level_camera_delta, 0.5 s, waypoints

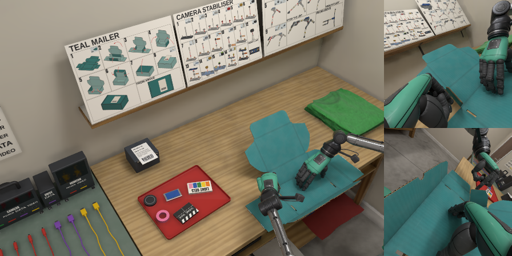R 489 1162 962, -1 100 1, -84 0 -54, 96, tips 15 -12 123, 21 106 124, 4 106 125, -13 107 122, -28 104 102. L 305 1108 898, 26 86 45, 7 45 -89, 0, tips 21 -44 80, 17 -49 125, 6 -44 74, -10 -40 66, -22 -39 60. Base. Camera 2019, -1 66 75, 100 2 0

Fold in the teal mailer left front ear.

R503508499501499496500t500500500i500500500m503497502r500500500 L479499448512543528500t500500500i500502500m500500500r500499501l500500500 B501500500
